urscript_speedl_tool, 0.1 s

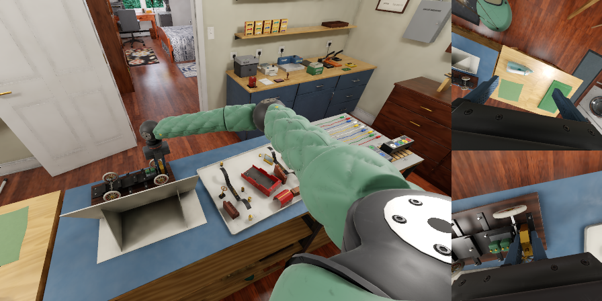R -316 706 687, 0 100 -1, 90 0 45, 19. L -763 134 -105, 0 100 0, -83 0 -56, 110. Base. Head -34 41. Camera 789, 0 66 75, 100 -1 0

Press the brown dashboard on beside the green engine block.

speedl(in_tool([-0.004, 0.008, -0.129, 0.00, 0.00, 0.00]), a=5) # right
rq_move(210) # right
speedl(in_tool([-0.004, 0.001, 0.001, 0.00, 0.00, 0.00]), a=5) # left
rq_move(0) # left
set_base([0.000, 0.000, 0.00])
set_head([0.00, 0.00])
